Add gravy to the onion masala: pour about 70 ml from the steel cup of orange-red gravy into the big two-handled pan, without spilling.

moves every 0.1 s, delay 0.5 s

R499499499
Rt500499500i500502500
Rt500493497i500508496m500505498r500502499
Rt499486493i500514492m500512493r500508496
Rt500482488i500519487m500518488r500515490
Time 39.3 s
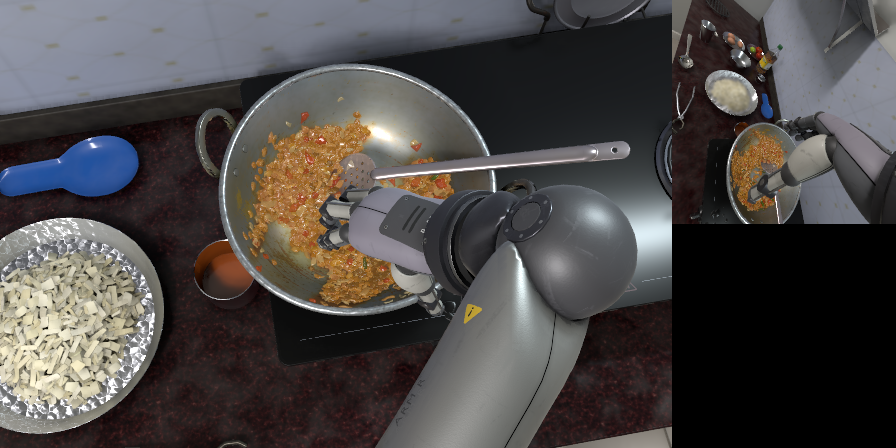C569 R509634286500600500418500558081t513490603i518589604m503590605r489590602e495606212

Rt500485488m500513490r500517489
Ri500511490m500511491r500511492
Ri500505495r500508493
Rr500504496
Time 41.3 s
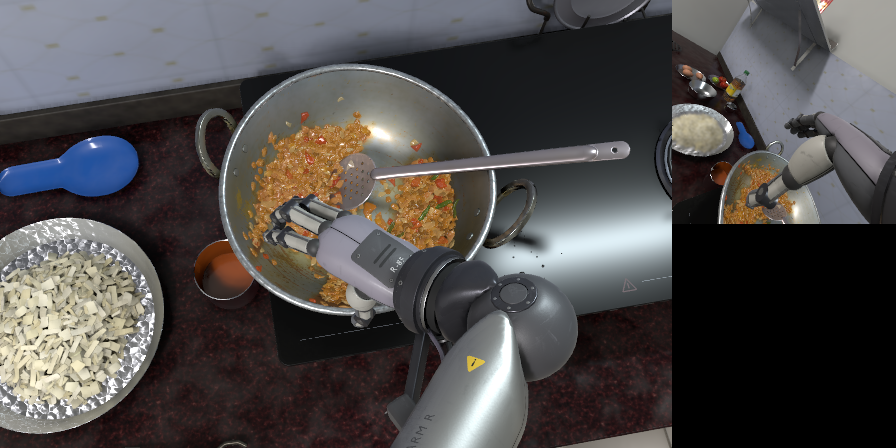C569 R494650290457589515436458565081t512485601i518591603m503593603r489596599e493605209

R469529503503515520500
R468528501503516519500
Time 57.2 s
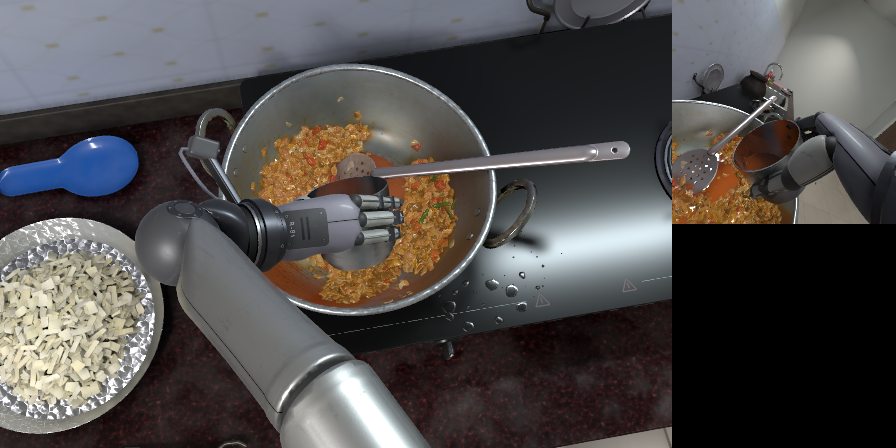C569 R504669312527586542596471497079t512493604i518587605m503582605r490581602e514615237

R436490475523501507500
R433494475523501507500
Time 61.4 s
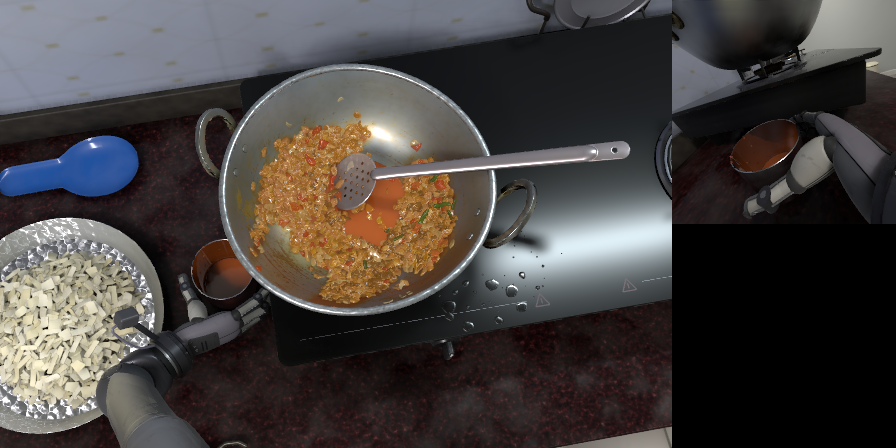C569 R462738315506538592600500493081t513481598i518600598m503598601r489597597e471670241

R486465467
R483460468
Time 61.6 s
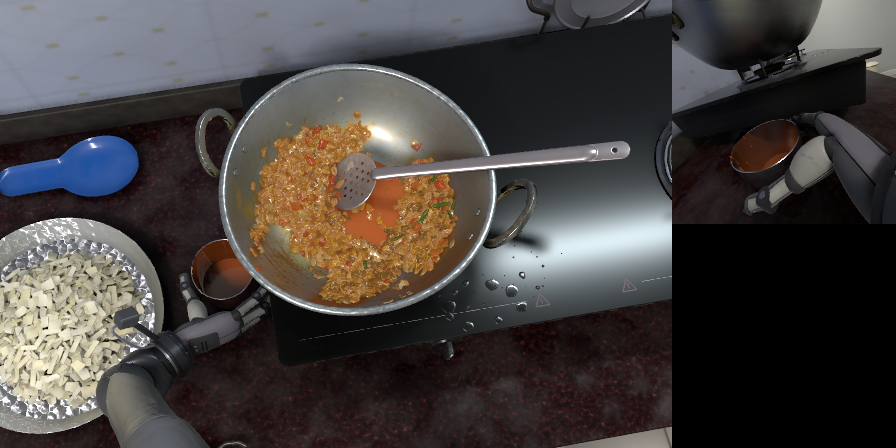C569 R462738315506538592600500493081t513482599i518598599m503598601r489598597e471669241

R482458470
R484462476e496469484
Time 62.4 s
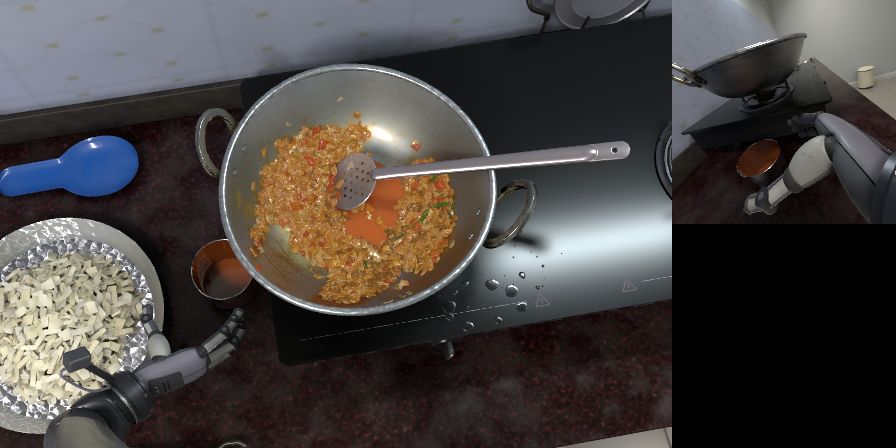C569 R453719298506538592600501493081t513482599i518597599m503598601r489598597e468648233

hold
hold
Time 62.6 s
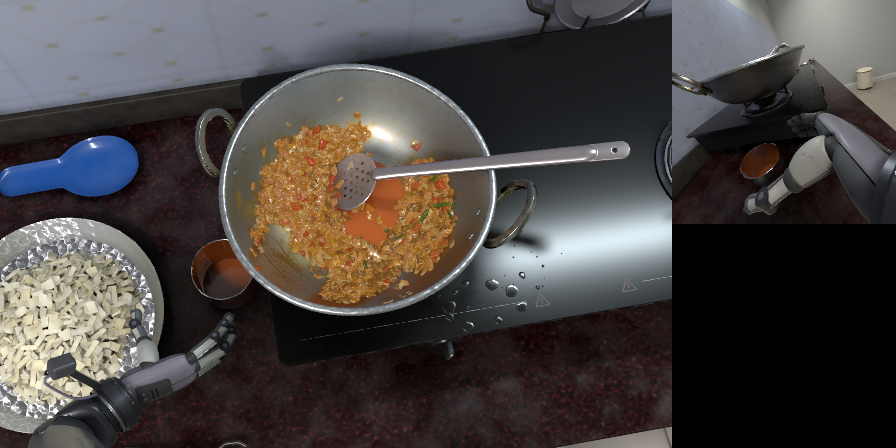C569 R452716297506538592600501493081t513482599i518597599m503598601r489598597e468647233

hold
hold
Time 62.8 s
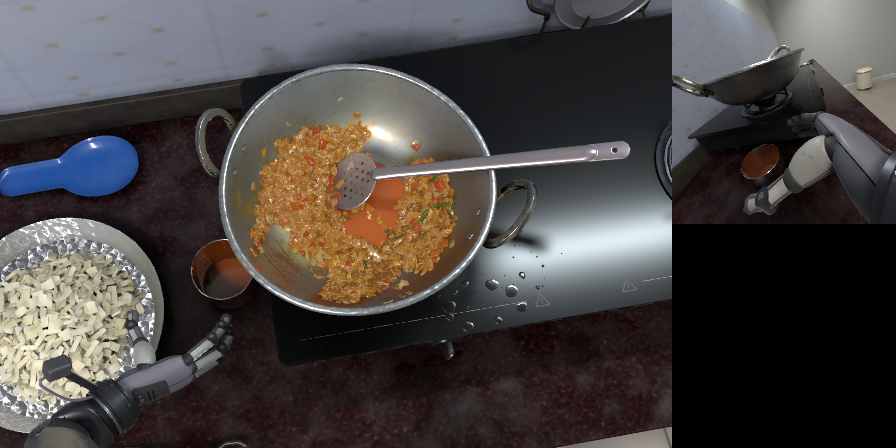C569 R452716296506538592600500493081t513482599i518597599m503598601r489598597e468647233

hold
hold
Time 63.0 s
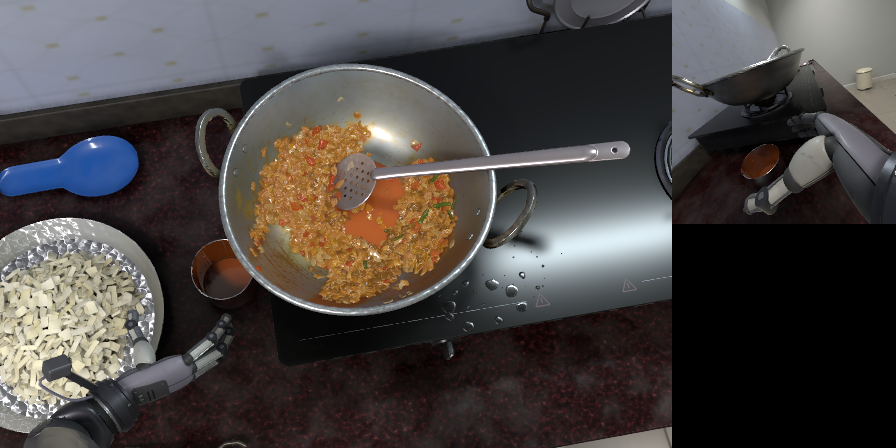C569 R452716296506538592600500493081t513482599i518597599m503598601r489598597e468647232

hold
hold
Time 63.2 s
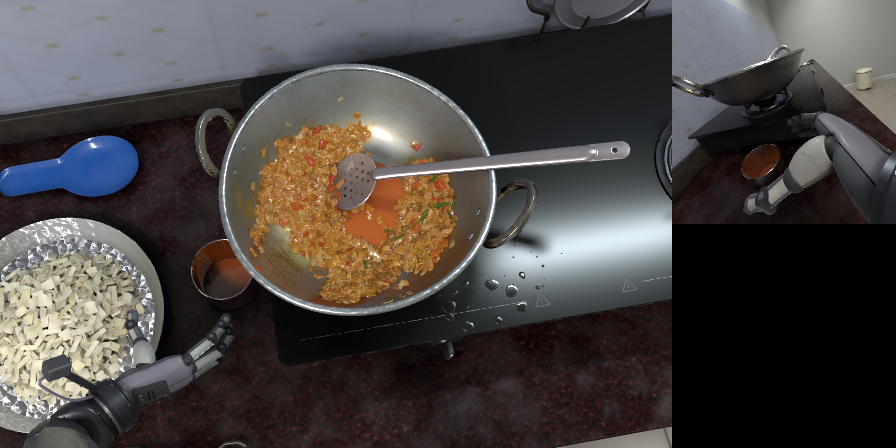C569 R452716296506538592600500493081t513482599i518597599m503598601r489598597e468647232

hold
hold
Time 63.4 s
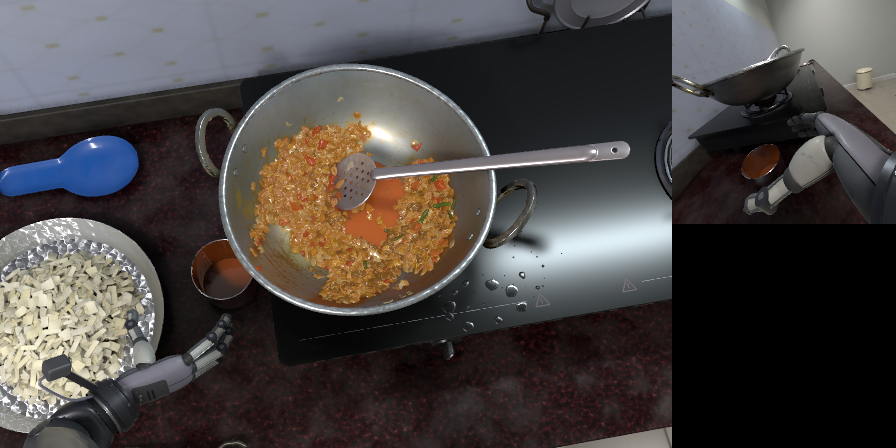C569 R452716296506538592600500493081t513482599i518597599m503598601r489598597e468647232

hold
hold
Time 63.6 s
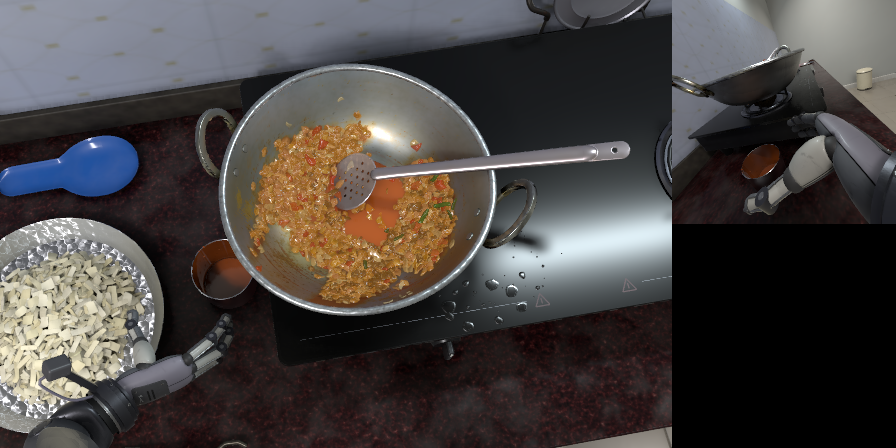C569 R452716296506538592600500493081t513482599i518597599m503598601r489598597e468647233

hold
hold
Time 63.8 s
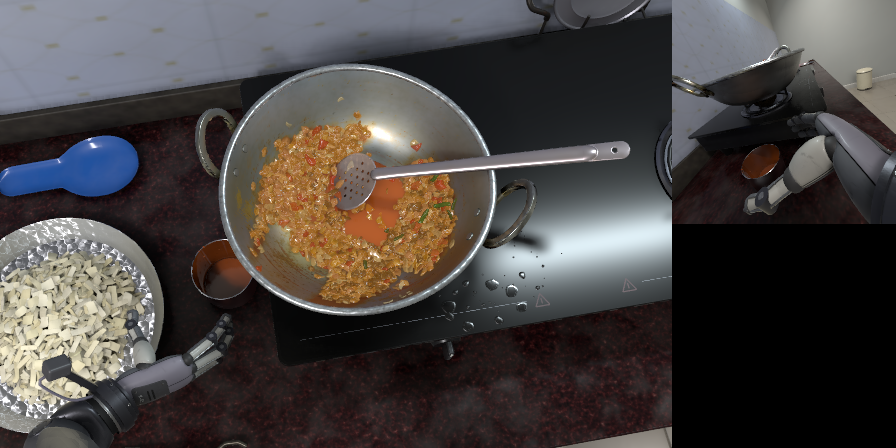C569 R452716296506538592600500493081t513482599i518597599m503598601r489598597e468647233

hold
hold
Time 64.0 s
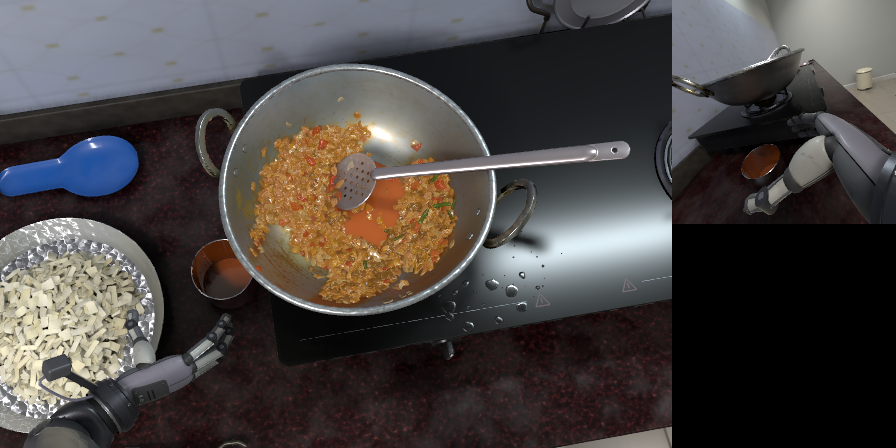C569 R452716296506538592600500493081t513482599i518597599m503598601r489598597e468647233

hold
hold
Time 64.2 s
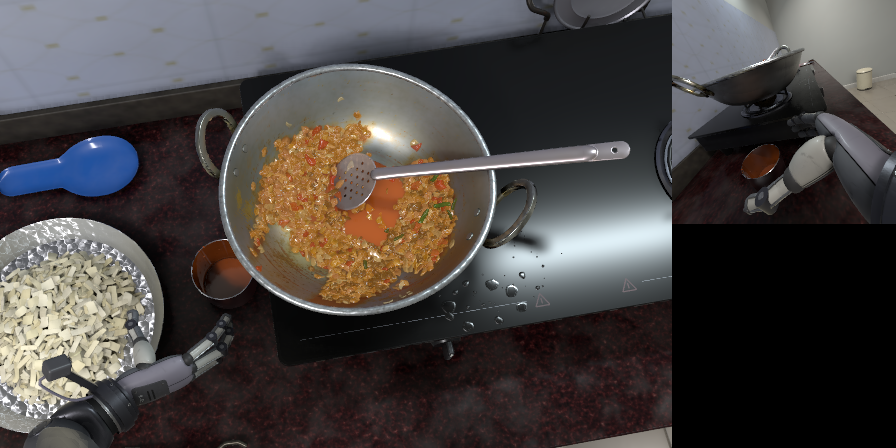C569 R452716296506538592600500493081t513482599i518597599m503598601r489598597e468647233

done
